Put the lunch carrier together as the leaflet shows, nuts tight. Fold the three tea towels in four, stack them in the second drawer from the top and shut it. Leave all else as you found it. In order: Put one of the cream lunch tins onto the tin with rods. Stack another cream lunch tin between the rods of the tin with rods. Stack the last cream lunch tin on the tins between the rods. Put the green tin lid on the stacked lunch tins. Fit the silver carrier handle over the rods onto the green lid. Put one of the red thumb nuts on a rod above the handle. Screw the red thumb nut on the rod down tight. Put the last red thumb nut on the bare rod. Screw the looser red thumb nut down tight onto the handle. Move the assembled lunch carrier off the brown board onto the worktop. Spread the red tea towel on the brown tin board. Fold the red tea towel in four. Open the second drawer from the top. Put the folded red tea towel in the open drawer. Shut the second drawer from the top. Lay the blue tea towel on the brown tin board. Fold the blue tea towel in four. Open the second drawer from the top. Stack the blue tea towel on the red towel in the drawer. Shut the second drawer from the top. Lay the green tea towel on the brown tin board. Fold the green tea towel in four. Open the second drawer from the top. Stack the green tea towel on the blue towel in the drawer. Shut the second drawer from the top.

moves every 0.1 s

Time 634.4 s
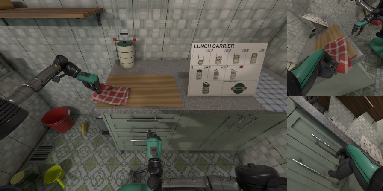C544 R506648322500563578499422563031t515515625i515578625m506543574r490540566l479539560e579593261 L424603370510599501401511493000t504453620i517449624m506455563r490457556l478458551e403553290 E500540

L499500500
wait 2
L500500500500499500500
L500500500500497500500
L500500499500494499500
L501500500500491499500
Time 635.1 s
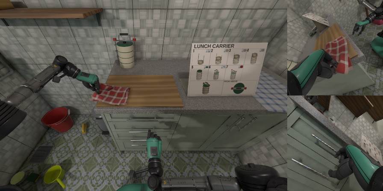C544 R506648322500563577499423563031t515515625i515578625m506543574r490540566l479539560e579593261 L424603370511599502401511488000t504453620i517449624m506455563r490457556l478458551e401553289 E500540

L501500500500488500500
L501501500500486500500
L501500499501485499500
L501500499501485499500
L501500500500485499500
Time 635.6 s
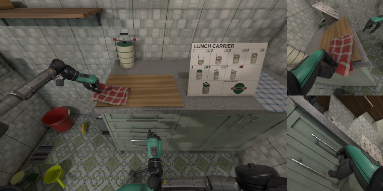C544 R506648322500563577499423563031t515515625i515578625m506543574r490540566l479539560e579593261 L424603371510599505407512464000t504453620i517449624m506455563r490457556l478458551e392556280 E500540

L501501500500485499500
L501501500501485499500
L501501500501485499500
L501501499500485499500
L501500499500486499500
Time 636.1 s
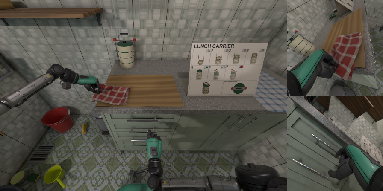C544 R506648322500563578499422563031t515515625i515578625m506543574r490540566l479539560e579593261 L425604371510599508421513440000t504453620i518449623m506455563r490457556l478458551e386557273 E500540

L501501500500487499500
L501500500500489500500
L501500500500492500500
L500500500500495500500
Lt512495499i501508496m500500502r500501502l500501501
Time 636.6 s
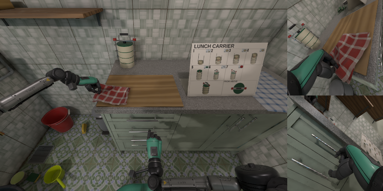C544 R506648322500563578499422563031t515515625i515578625m506543574r490540566l479539560e579593261 L425604371509599510433514427000t504453620i518450623m506455563r490457556l478458551e383556269 E500540

Lt512509503i499494500m500500504r500502506l501501503
L500500500t511519505i497484502m500502508r500503507l501502507
Lt512521505i497482503m500501509r500501507l501502506
Lt510519503i497483502
Li499490501m500500502r500499503l500501502
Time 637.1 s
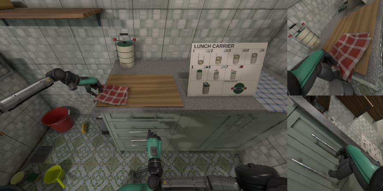C544 R506648322500563577499423563031t515515625i515578625m506543574r490540566l479539560e579593261 L425604371509599510434514427010t514471624i515435625m506457572r490460564l479461557e383556269 E500540

Lt501503500i499493500m500500501r500500502l500500502
Lt498498500m500500501
Lt498495500i500499500
Lt499491499i501508499m500500499r500500499l500500499
Lt501485497i502516497m500500497r500500497l500500497
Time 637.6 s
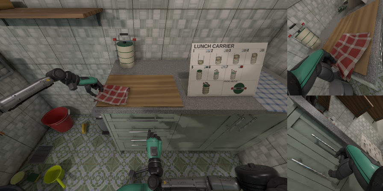C544 R506648322500563577499423563031t515515625i515578625m506543574r490540566l479539560e579593261 L425604371509599510434514427015t515473625i515429625m506457574r490460566l479461560e383556269 E500540

Lt502481494i503520494l501500497
Lt501488497i502512497m500500497r500500497
Lt500498500i500502500m500500497r500500497l501499498
Lt499503502i499497502m500500497l501499498
Lt499504501m500500497r500500497l500500498
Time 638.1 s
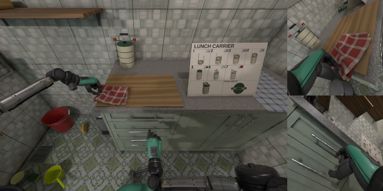C544 R506648322500563577499423563031t515515625i515578625m506543574r490540566l479539560e579593261 L425604371509599510434514427000t516461622i517443623m506456569r490460561l479460555e383556269 E500540

Lt499503501m500500497l500500498
Li500498501m500499499r500499499
Lt500502501i499498501m500500501l500499500
Li499498501m500500503r500499502l500500502
hold
Lm500500503r500500503l500501503
Lt500501500i500499500
L499498499501500499500t500503500i500497500m500500502r500500502
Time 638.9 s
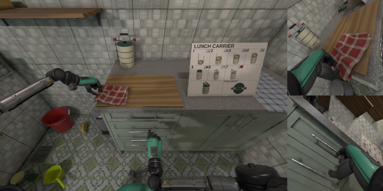C544 R506648322500563577499423563031t515515625i515578625m506543574r490540566l479539560e579593261 L425604371509599511434514427003t515466624i516439625m507456571r490459563l478461557e383556269 E500540

L497495498503501498500t500504500m500500502r500500502l500500502
L493491496505501495500t500510501i499492501m500500502
L490488493507501493500t500505501i499497501m499500502r500500502
L487487490508502491500t500508500i500493500m499500502l501500501
L485489489509503490500t500502500i500499500r500501501
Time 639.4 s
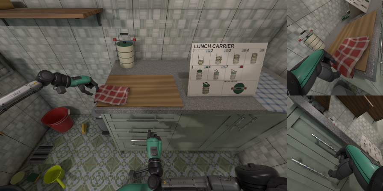C544 R506648322500563578499422563031t515515625i515578625m506543574r490540566l479539560e579593261 L420598368521595522434530431016t515475624i515432625m506456574r490459565l479461559e379555262 E500540

L486494491510502490500t500505500i500496500m500500501
L490499493510501489500t500502500
L491503493510501489500t500503500i500497500
L491505493510501489500
L490505493510501489500t500502500i500498500
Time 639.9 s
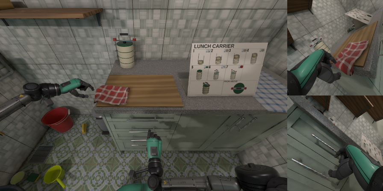C544 R506648322500563577499423563031t515515625i515578625m506543574r490540566l479539560e579593261 L416598365537585537440552440021t515478624i515428626m506456574r490460566l479461559e377559252 E500540

L490506493510502489500t500502500
L490507493510502489500
L491508494510501489500i500499500
L492507494510501490500
L494508495511501490500t501501500i500498500
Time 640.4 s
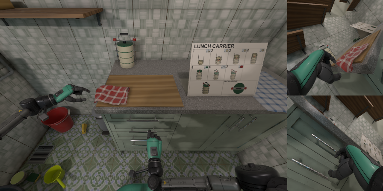C544 R506648322500563577499423563031t515515625i515578625m506543574r490540566l479539560e579593261 L411601361554566551452575455023t515480624i515426626m506456574r490460566l479461559e381570248 E500540

L495509495510501489500
L496511495510501489500t500502500
L497511496510501489500
L498511497510501489500i500499500
L500512498509501490500
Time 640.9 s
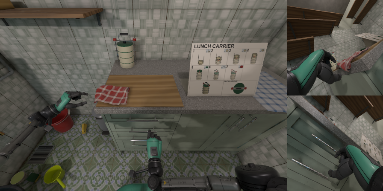C544 R506648322500563577499423563031t515515625i515578625m506543574r490540566l479539560e579593261 L410607359567543561468590471026t515482624i515425626m506456574r490460566l479461559e390581251 E500540

L501512499509500490500t500501500
L501511499508500490500
L501509499507501492500
L502506499505501495500
L502503500503500497500
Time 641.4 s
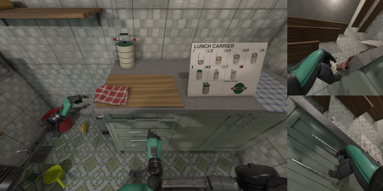C544 R506648322500563577499423563031t515515625i515578625m506543574r490540566l479539560e579593261 L411611359572525565481597483027t515482624i515424626m506456574r490460566l479461559e400585260 E500540

L501501500
hold
L499500500500500500500
hold
hold
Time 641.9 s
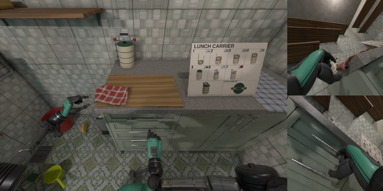C544 R506648322500563577499423563031t515515625i515578625m506543574r490540566l479539560e579593261 L411611359572524565482597484027t515482624i515424626m506456574r490460566l479461559e401585261 E500540

R500495500
R500490501499499500500t500503500i500497500
R500481502498499500500t500506499i500495499l500500499e511492506
R500472502497498500500t500503500i500498500e515489508
R499465503495498500500i500499500e519486507
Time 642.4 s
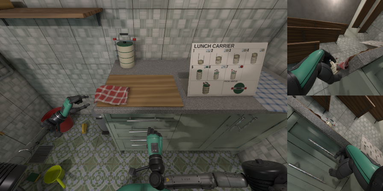C544 R506638322498566575498425566025t515519624i515575625m506543574r490540566l478539559e584590263 L411611359572524565482597484027t515482624i515424626m506456574r490460566l479461559e401585261 E500540

R500460504495498500500t500504500i500495500m500500499r500500499e519485506
R500458503495497500500t500501500i500498500m500501500r500501500e518484506
R499458504495497500500t500507500i500494500e516485507
R496459505494497500500t500504500m500500501r500500501l500500501e511486508
R493461508493497500500t500504500e506488511
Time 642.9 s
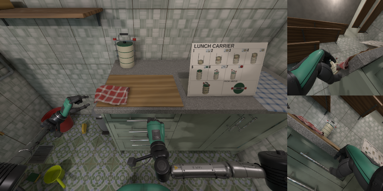C544 R505616325495574567494433574017t515524624i515570625m506544574r490540566l478539560e592582267 L411611359572524565482597484027t515482624i515424626m506456574r490460566l479461559e401585261 E500540

R488463511491497499500t500504500i500495500e499489515
R483467513488496498500t500504500e493490520
R479469515486496498500t500504500i500495500e487490523
R477471516486496498500t500504500i500495500e482491525
R476471517486496498500t500502500i500498500e478490526
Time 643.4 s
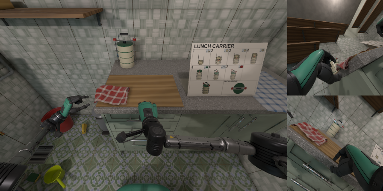C544 R495600332494587548487452587009t515530624i515563625m506543574r490540566l478539560e588577278 L411611359572524565482597484027t515482624i515424626m506456574r490460566l479461559e401585261 E500540

R476474517485496498500t501507498i501494498m500500498r500500498l501500498e476489526
R475478518486496498500t500501500i500498500m500501500r499500500l501500500
R473484519486496498500t500503499i500497499m500501500
R469493520487496498500t500508498i501492498m500500498r500501498l500500499
R466500522488497498500t500500501i500500501m500499500r501500500l500499500
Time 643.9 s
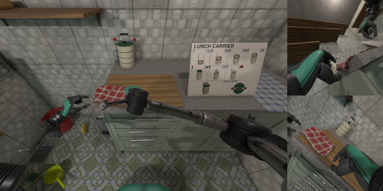C544 R479592341495597523479476595000t516536623i516556624m506544573r490540565l479539559e571572290 L411611359572524565482597484027t515482624i515424626m506456574r490460566l479461559e401585261 E500540

R465505523488498498500t500502500i500498500l500500499
R466507523489498498500t500507498i501493498m500500498r500500498l500500498e460488513
R467510522489498497500t499498500i499503500m500500501r499500501l500500501e459487511
R469509521490499498500l500500501e460487508
R478508515493499499500m500500502r500500502
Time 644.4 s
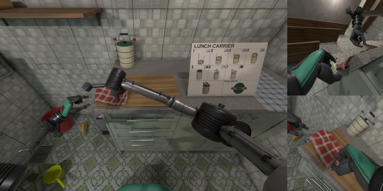C544 R462596352499600502475498597001t515535623i516559625m506543574r490540566l478539559e549566297 L411611359572524565482597484027t515482624i515424626m506456574r490460566l479461559e401585261 E500540

R488506509496499499500t500497501
R495508504 L501499499
R498508502
R500509501
R500509500
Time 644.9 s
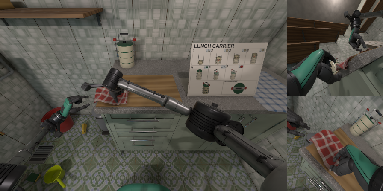C544 R460600354500600500474500597004t515533624i516561625m506543574r490540566l478539560e544565297 L411611359572524565482597484027t515482624i515424626m506456574r490460566l479461559e401585261 E500540

R500509500
R500507500
R500504500
R500502500
hold
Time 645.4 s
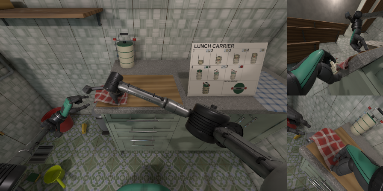C544 R460603354500600500474500597004t515533624i516561625m506543574r490540566l478539560e544566296 L411611359572524565482597484027t515482624i515424626m506456574r490460566l479461559e401585261 E500540

hold
R500500500
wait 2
R501500500
hold
R502500500
R503501501
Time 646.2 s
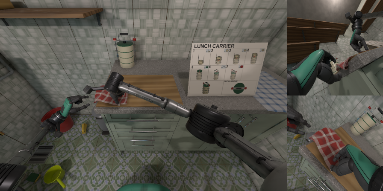C544 R460604354500600500474500597004t515533624i516561625m506543574r490540566l478539560e544566296 L411611359572524565482597484027t515482624i515424626m506456574r490460566l479461559e401585261 E500540

R505501501
R505500501
R505500501
R505500501i500500501
R506500500
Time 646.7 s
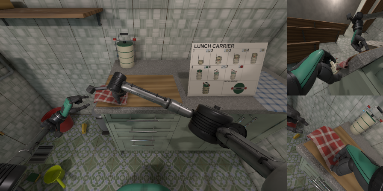C544 R463604355500600500474500597004t515533624i516561625m506543574r490540566l478539560e546567296 L411611359572524565482597484027t515482624i515424626m506456574r490460566l479461559e401585261 E500540

R506500500
R506500501
R505500501
R504500501
R504500501
